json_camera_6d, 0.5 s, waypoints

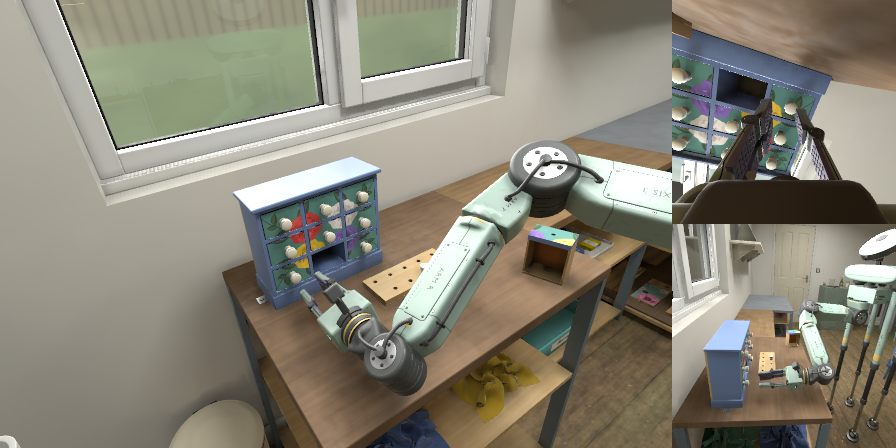R -39 130 718, -50 -27 82, -77 57 -28, 30. Base. Camera 528, -10 -87 -48
{"arm": {"position": [-0.039, 0.130, 0.718], "rotation": [0.397, 0.772, 0.496, -0.770, 0.574, -0.277], "gripper": 0.030}, "base": [0.000, 0.000, 0.000]}

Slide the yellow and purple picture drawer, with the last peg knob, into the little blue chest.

{"arm": {"position": [0.063, 0.101, 0.736], "rotation": [0.629, 0.777, -0.025, -0.712, 0.562, -0.421], "gripper": 0.030}, "base": [0.000, 0.000, 0.000]}
